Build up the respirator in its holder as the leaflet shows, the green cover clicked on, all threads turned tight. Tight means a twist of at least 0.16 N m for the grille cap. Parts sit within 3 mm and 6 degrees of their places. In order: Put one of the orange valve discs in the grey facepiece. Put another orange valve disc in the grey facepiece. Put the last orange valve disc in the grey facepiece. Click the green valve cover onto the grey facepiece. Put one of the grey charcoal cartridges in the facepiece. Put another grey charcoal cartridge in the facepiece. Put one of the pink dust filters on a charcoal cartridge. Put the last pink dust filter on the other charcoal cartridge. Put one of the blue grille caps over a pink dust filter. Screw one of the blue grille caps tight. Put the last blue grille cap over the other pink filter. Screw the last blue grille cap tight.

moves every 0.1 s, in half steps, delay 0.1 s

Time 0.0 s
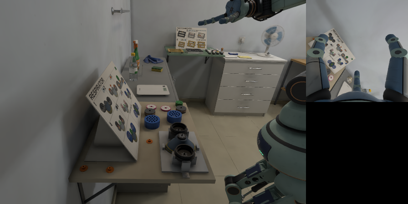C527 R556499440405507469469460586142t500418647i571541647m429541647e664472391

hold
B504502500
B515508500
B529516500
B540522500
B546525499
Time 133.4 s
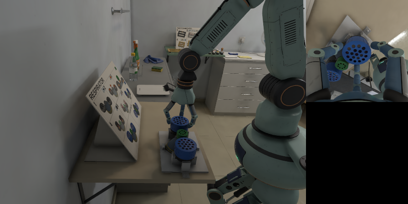C527 R533600408500600500595500531077t500453646i540523646m460523646e593474409

R500496500500410500500
R500500500500398500500
R500500500502396500500
R500500500502396500500
R500500500500396500500
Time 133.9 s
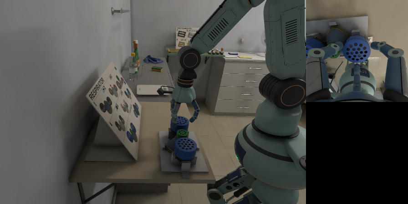C527 R533599408500600500546500589077t500453646i540523646m460523646e593474409

R500500500500394500500
R500500502500396502500
R500500500500396502500
R500500500502396500500
R498500500502396500500
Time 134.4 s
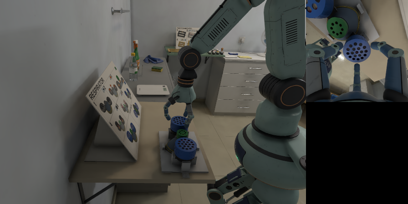C527 R533599408500600500442500581077t500453646i540523646m460523646e594474409

R498500500502396500500
R500500500502394500500
R502500500500396500500
R500500500500398500500
R500500500502396500500
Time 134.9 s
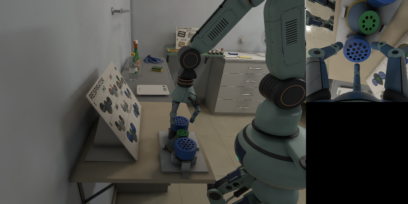C527 R533599408500600500400500495077t500453646i540523646m460523646e593474409

R500502500502396500500
R500502500500400500500
R500508500500426500500
R500514500500454502500
R500510500500478502500
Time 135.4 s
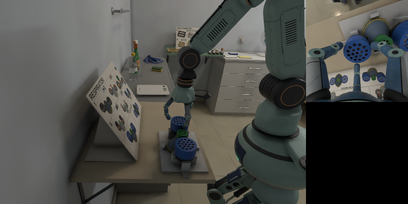C527 R533600408500600500434500425077t500453646i540523646m460523646e593474409

R500502500500494500500
hold
Rt500505500i496498500m504498500
hold
Rt500505500i496498500m504498500
